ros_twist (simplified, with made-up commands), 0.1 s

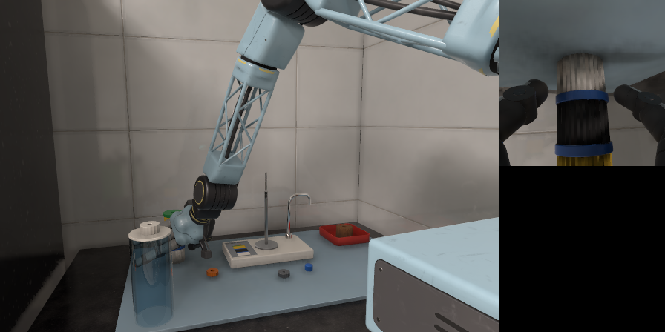R 890 286 57, 68 23 -70, -25 97 8, 67, tips 0 -47 176, 30 124 157, 0 44 178, -30 121 160. Camera -33 414 415, 93 -35 -13, -36 -93 -1

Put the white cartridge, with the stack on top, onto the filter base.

twist: {linear: {x: 0.036, y: 0.014, z: -0.038}, angular: {x: 0.00, y: 0.00, z: 0.00}}
gripper: {position: 0.046}
thumb: {thumb_x: 0.000, thumb_y: 0.030, thumb_z: 0.000}
index: {index_x: 0.000, index_y: 0.000, index_z: 0.000}
middle: {middle_x: 0.000, middle_y: -0.022, middle_z: 0.000}
ring: {ring_x: 0.000, ring_y: 0.000, ring_z: 0.000}
